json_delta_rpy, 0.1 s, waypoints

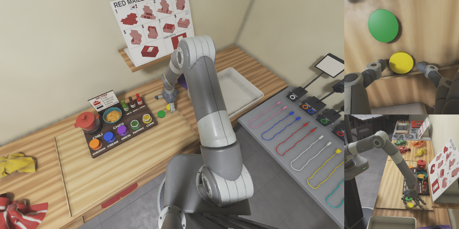R 601 198 42, 0 0 -100, 95 33 0, 67, tips 0 -46 176, 30 125 157, 0 44 178, -30 122 159. Base. Camera 7 159 921, 51 2 -86, 4 -100 0

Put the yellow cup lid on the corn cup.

{"arm": {"position": {"x": 0.3, "y": 0.2, "z": -7.4}, "rotation": {"roll": 0.0, "pitch": -0.1, "yaw": -0.6}, "grip": 0.35, "thumb": {"thumb_x": 0.0, "thumb_y": 7.8, "thumb_z": 0.1}, "index": {"index_x": 0.0, "index_y": -0.6, "index_z": 0.6}, "middle": {"middle_x": 0.0, "middle_y": -8.1, "middle_z": 0.0}, "ring": {"ring_x": 0.0, "ring_y": 3.6, "ring_z": -3.1}}, "base": {"forward": 0.2, "left": 0.0, "turn_left": 0.0}}
